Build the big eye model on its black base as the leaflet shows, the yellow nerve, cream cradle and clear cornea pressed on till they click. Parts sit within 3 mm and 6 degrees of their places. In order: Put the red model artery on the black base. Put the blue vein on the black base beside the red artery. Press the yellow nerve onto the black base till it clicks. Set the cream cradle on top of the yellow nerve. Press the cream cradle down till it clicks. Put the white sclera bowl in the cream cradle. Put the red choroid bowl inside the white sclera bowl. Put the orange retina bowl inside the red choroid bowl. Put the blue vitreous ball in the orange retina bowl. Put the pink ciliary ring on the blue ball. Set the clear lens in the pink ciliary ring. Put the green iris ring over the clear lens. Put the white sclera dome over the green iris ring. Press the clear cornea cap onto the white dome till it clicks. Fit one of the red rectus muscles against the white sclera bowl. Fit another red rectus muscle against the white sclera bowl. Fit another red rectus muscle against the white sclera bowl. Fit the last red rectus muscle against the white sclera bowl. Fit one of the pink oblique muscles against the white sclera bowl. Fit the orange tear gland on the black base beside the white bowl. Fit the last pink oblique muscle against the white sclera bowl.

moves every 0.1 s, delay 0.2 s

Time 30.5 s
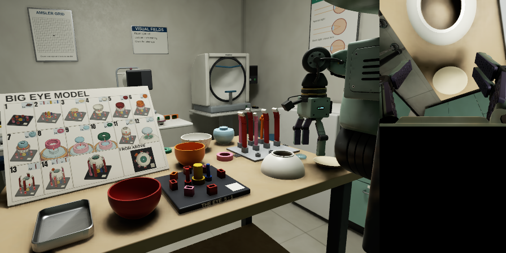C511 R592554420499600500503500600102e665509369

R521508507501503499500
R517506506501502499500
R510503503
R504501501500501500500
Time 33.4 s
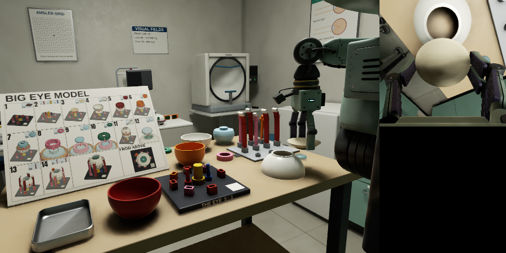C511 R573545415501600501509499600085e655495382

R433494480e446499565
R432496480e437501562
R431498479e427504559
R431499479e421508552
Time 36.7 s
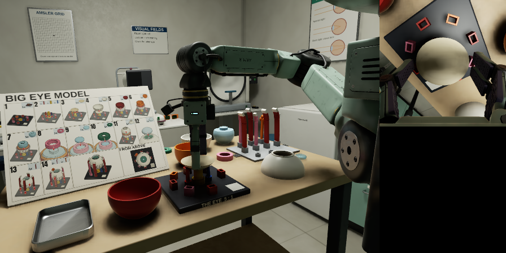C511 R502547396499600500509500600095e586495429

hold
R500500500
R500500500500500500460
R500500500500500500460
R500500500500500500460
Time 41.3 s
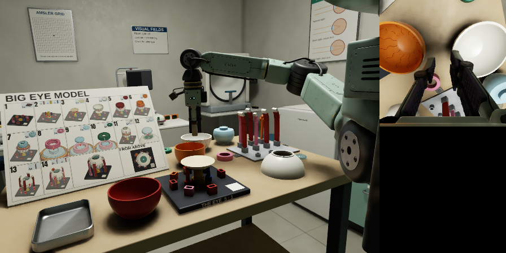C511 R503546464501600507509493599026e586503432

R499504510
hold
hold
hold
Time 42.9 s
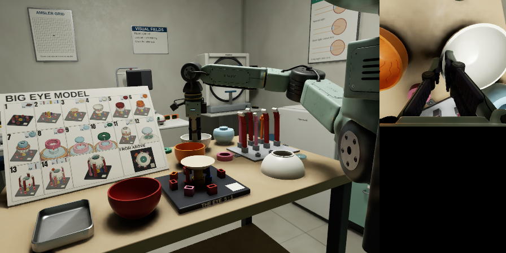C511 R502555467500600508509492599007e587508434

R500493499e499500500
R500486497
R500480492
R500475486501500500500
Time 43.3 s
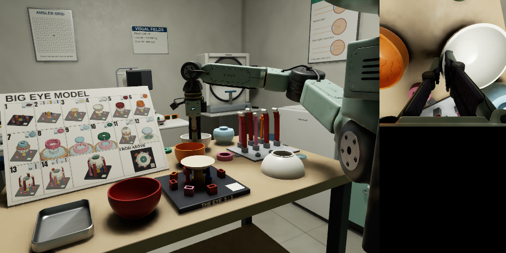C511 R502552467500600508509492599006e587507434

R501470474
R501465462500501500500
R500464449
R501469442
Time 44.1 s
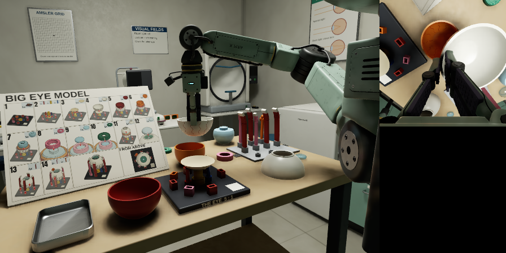C511 R502530428500600509510491599006e589492428

R502497431e487493497
R502500431e479502502
R501504436499499499500e477502501
R501507445e479496497
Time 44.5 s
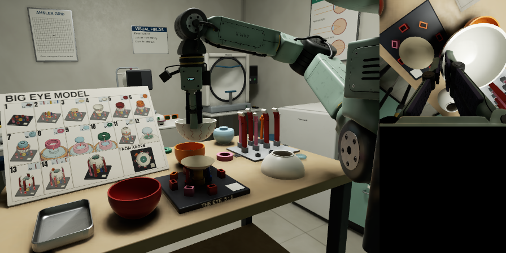C511 R501529400500600509510491599006e585489426

R501508460e481502500
R501508471e481510505
R501508480e485511505
R500508484
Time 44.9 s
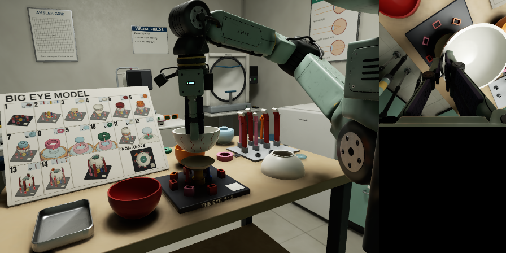C511 R501532385500600509509491599006e576490427

R500505490
hold
R500500500
hold
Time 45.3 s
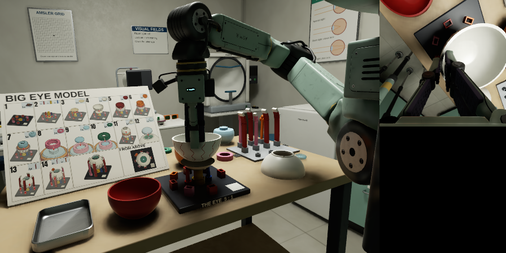C511 R501533382501600509509491599006e574491427

hold
R500501500502500500500
R501503500503500500500
R501506500503500501500
R500507500503500501500
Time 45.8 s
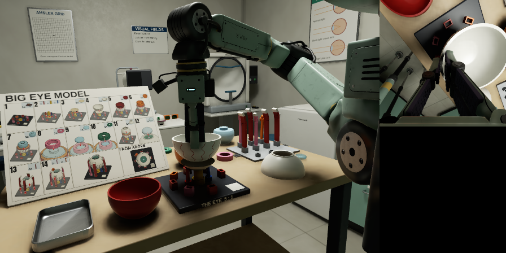C511 R501534382501600510509490599006e573490427

R500508500
R500508500
hold
hold
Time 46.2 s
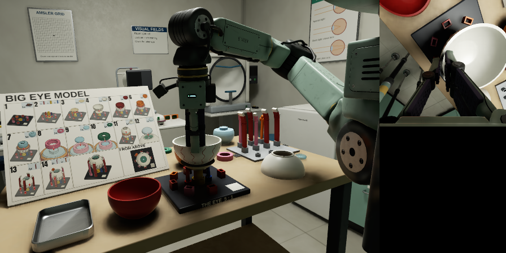C511 R501537382500599513509487599006e573490427

hold
R500501500500500500515
hold
hold
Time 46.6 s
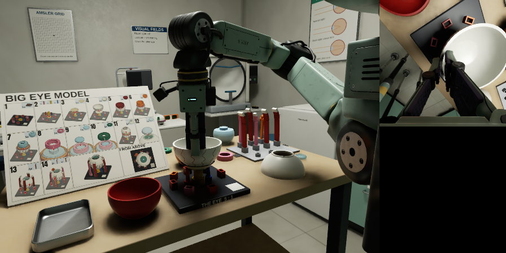C511 R501538382500599513509487599007e573490427

hold
hold
hold
hold
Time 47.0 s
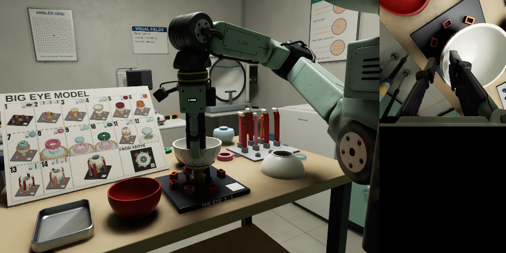C511 R501538382500599513509487599022e573490427

hold
R499490500
R498481499
R495480497499500500500
R490486495498499500500
R480493491497499500500
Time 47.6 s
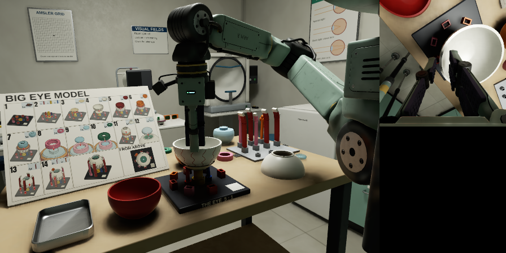C511 R501532381500599512509488599022e573488425

R470499486497499500540
R459509481496499500540e453515496
R452519478495499500540e444525496
R452530478495499500540e448526494
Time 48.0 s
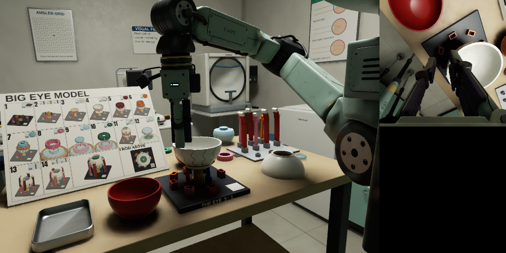C511 R489531377500600508508492599028e561489424

R460532482497501501540
R472528487497501501540
R481521492498501501540
R487517495498501501540
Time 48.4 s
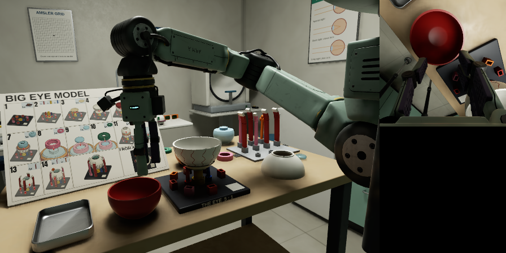C511 R472543370501600502508498600062e543497421

R490514495499501501540
R495508497499501501540
R498503499
hold
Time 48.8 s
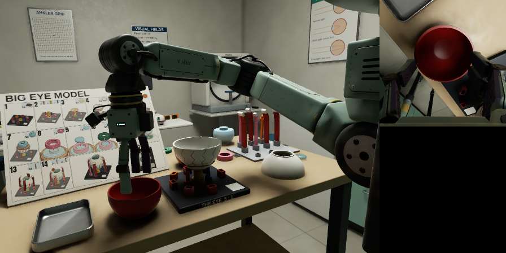C511 R468549368500600500509500600098e540500421

hold
hold
R499507502
R499513504
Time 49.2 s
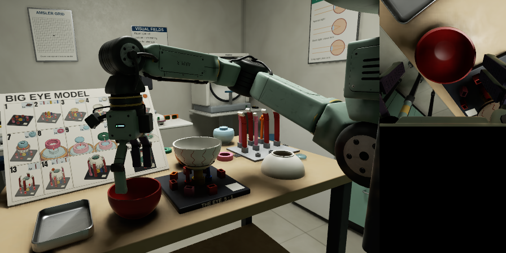C511 R468549368500600500509500600120e540500421

R499517504
R500514502500499500480
R500509500
hold
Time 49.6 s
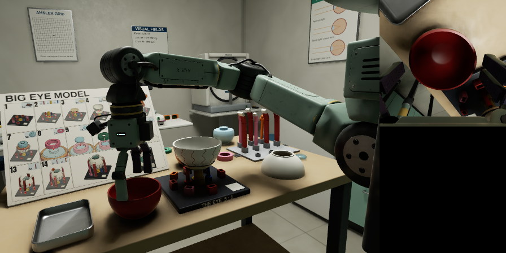C511 R468555369500600500509500600118e540503422

hold
hold
hold
R500498500
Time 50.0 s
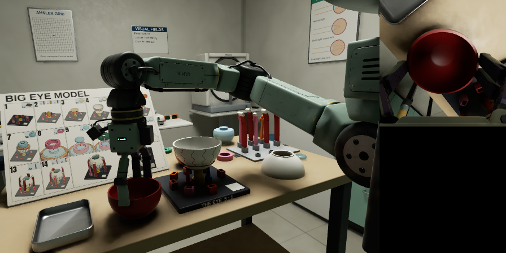C511 R468556369500600500508500600110e540503422

R501492500
R502484501
R503476503
R506469506
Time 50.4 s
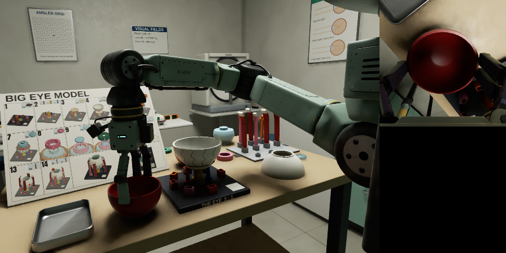C511 R468551369499600500509500600110e541502422

R512457511
R517446517
R523445521500499500500e524483503
R527450524
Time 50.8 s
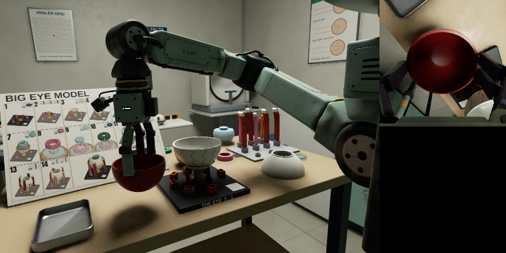C511 R473536373499600500508500600110e547495422

R526464522
R522477519
R519489516
R520494517
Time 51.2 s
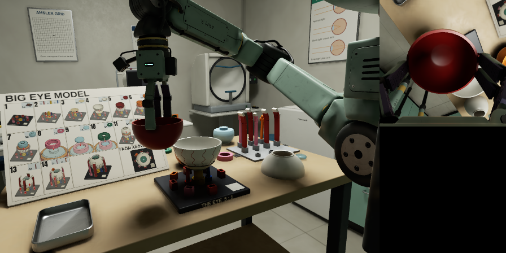C511 R484519382499600500508500600110e557490423

R527500522
R532505526500501499500
R530509524
R523511518
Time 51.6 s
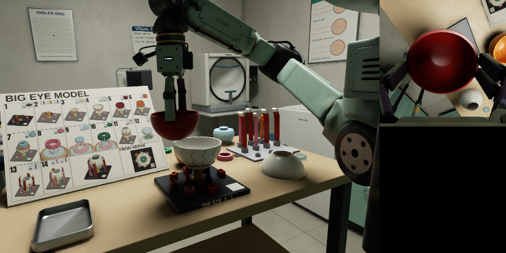C511 R495520391499600500508500600110e569493427

R517511513
R513509511e518504503
R508506506e511499500
hold
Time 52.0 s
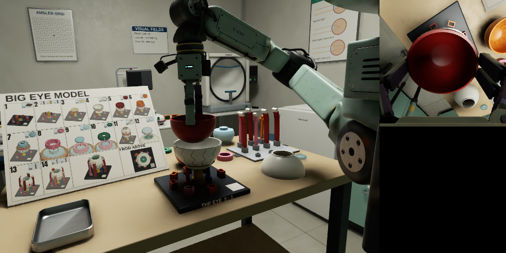C511 R502524396500600500508500600110e578497430

hold
hold
R500511501
R500522501
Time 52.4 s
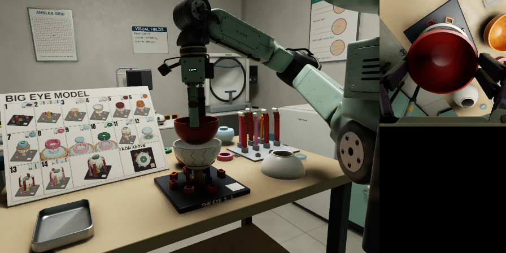C511 R502525396500600500508500600110e579496430

R500528501
R499526500
R500519500
R500512500
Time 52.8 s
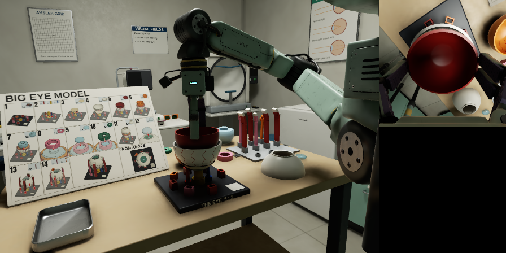C511 R502536396500600500508500600110e581501432

R500505500
hold
hold
R500501500500500500510
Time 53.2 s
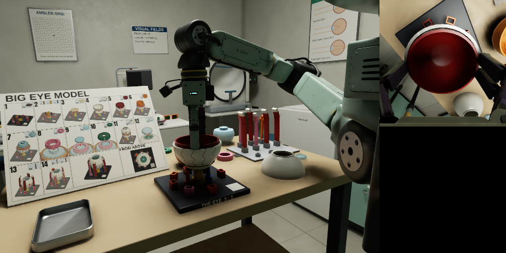C511 R502537396500600500509500600110e581502432

hold
hold
hold
hold
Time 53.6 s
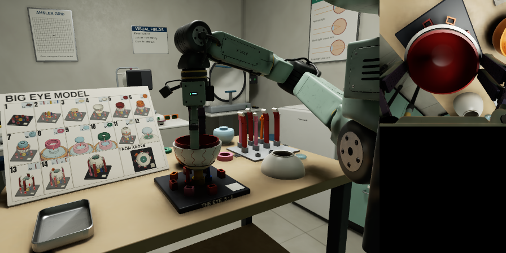C511 R502538396500600500509500600120e581502432

hold
R500490502
R499482504
R498481508500501500500
R497486514
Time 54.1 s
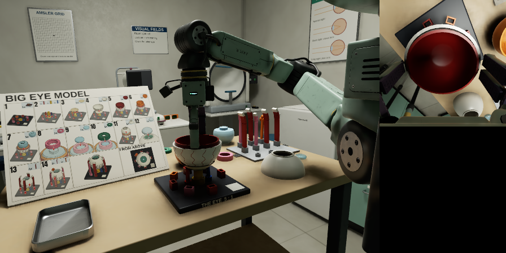C511 R502535397500600500509500600120e581501432

R494488527500501500500
R492490538500502500494e507489496
R490496549e507490496
R490501551501502500500e503498499
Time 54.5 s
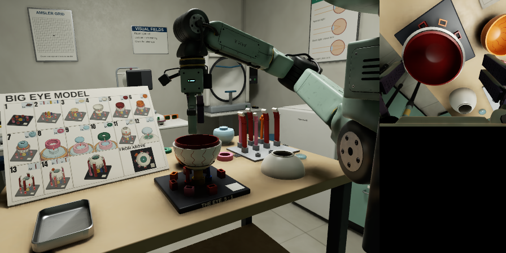C511 R501529405500600500510500600120e582498431

R491506543
R494508531
R496511524
R496515524
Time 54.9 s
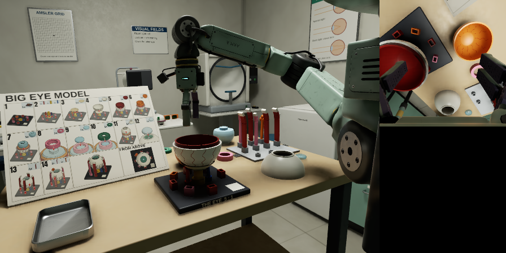C511 R498530424500600500512500599114e582499431

R497526528500499501500
R497534529500498501500e507508503
R499533525e508503501
R500524517501499500500e505503501
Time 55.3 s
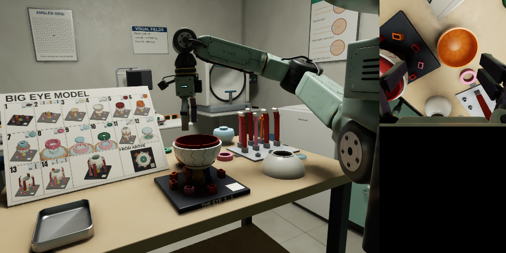C511 R497540436499600499511501599114e584504433

R500513508
hold
hold
hold
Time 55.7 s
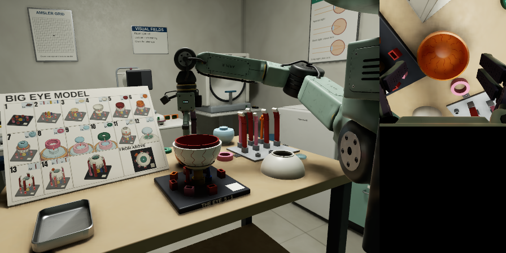C511 R497547440500600500510500600114e585505433

hold
R501508499500499500500
R501516499
R501519500
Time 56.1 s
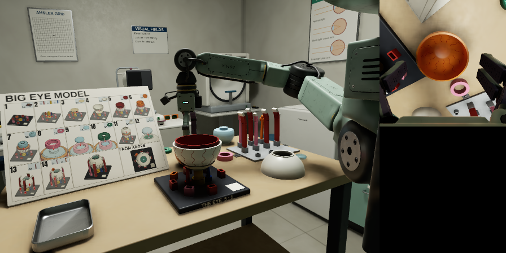C511 R497547440499600500510500600114e585505433

R500514500500500500476
R500508500
hold
hold
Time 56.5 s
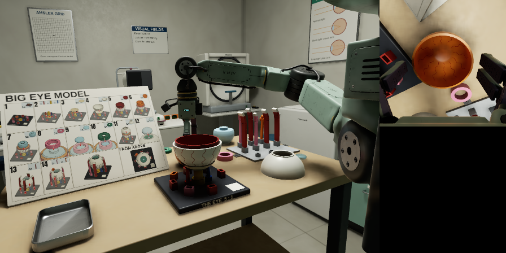C511 R497553440500600500509500600113e586508434

hold
hold
hold
hold
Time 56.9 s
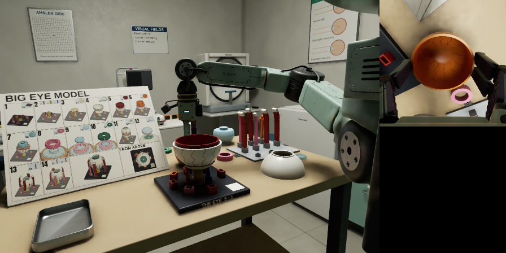C511 R497554440500600500509500600099e586508434

R500498500
R500492499
R501485498
R501478495
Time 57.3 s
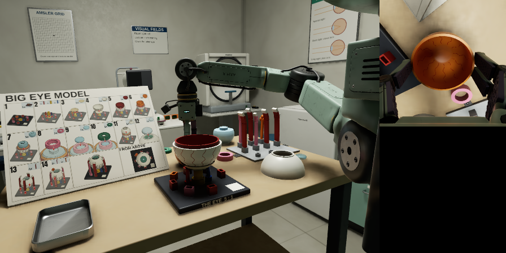C511 R497553440500600500509500600098e586508434

R501471492
R502460485500500501500
R503450478
R505445470500500502500
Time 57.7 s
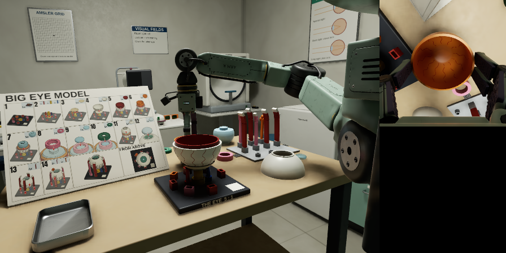C511 R497543438499600500509500600098e585502432

R506445462500500502500
R508456456
R508467452
R507483457
